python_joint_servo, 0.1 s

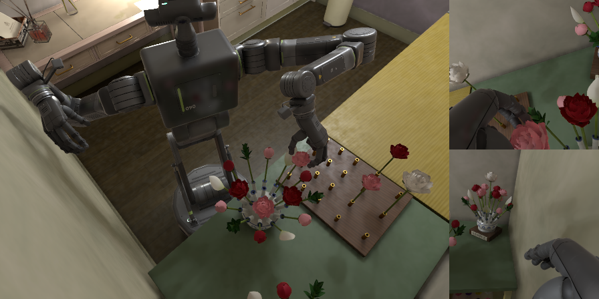R joints 137 142 -60 136 -49 101 -157, 94 -376 419, 26 44 -86, 96 -10 25, 96, tips 15 -12 123, 21 106 124, 4 106 125, -13 107 122, -28 104 102. L joints 114 59 -92 132 77 -91 109, 390 203 365, 7 -27 -96, -84 -53 9, 49, tips 15 -15 124, 23 -79 125, 6 -80 125, -10 -43 56, -22 -42 51. Torso joints 384. Base. Camera 734 -155 1092, -53 18 -83, 37 93 -3
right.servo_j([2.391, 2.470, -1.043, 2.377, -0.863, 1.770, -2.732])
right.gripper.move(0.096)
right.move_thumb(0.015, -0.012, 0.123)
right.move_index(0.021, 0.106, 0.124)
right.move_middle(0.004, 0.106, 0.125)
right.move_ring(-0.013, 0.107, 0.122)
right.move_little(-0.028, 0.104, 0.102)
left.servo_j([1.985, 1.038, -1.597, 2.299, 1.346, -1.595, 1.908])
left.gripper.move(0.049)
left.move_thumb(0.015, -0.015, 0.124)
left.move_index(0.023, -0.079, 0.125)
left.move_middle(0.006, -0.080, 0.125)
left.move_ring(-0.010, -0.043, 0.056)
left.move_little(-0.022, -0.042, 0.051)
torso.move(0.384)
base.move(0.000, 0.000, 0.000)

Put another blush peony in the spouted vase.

left.servo_j([1.981, 1.038, -1.599, 2.301, 1.344, -1.593, 1.909])
left.gripper.move(0.035)
left.move_thumb(0.016, -0.031, 0.122)
left.move_index(0.023, -0.073, 0.124)
left.move_middle(0.005, -0.071, 0.123)
left.move_little(-0.021, -0.041, 0.051)
